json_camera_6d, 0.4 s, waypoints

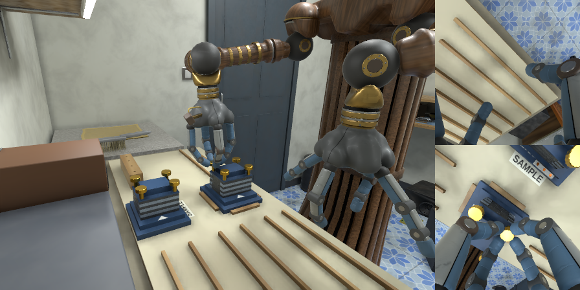R -12 45 719, 7 96 27, -34 -23 91, 21, tips 0 -21 178, 20 0 177, 0 19 177, -20 -2 178. L 250 135 500, -2 95 31, 87 -13 47, 88, tips 0 54 179, 146 0 158, 0 -54 179, -146 0 157. Camera 391, 2 -95 -31
{"right": {"position": [-0.012, 0.045, 0.719], "rotation": [-0.937, 0.158, -0.312, -0.343, -0.234, 0.910], "gripper": 0.021, "thumb": [0.000, -0.021, 0.178], "index": [0.020, 0.000, 0.177], "middle": [0.000, 0.019, 0.177], "ring": [-0.020, -0.002, 0.178]}, "left": {"position": [0.250, 0.135, 0.500], "rotation": [-0.490, -0.280, 0.826, 0.871, -0.133, 0.472], "gripper": 0.088, "thumb": [0.000, 0.054, 0.179], "index": [0.146, 0.000, 0.158], "middle": [0.000, -0.054, 0.179], "ring": [-0.146, 0.000, 0.157]}}

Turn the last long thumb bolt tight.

{"right": {"position": [-0.011, 0.041, 0.717], "rotation": [-0.792, 0.223, -0.569, -0.606, -0.178, 0.775], "gripper": 0.024, "thumb": [0.000, -0.022, 0.178], "index": [0.021, 0.000, 0.177], "middle": [0.000, 0.021, 0.177], "ring": [-0.022, -0.002, 0.178]}, "left": {"position": [0.250, 0.135, 0.500], "rotation": [-0.490, -0.279, 0.826, 0.871, -0.133, 0.472], "gripper": 0.088, "thumb": [0.000, 0.055, 0.179], "index": [0.146, 0.000, 0.157], "middle": [0.000, -0.054, 0.179], "ring": [-0.146, 0.000, 0.158]}}
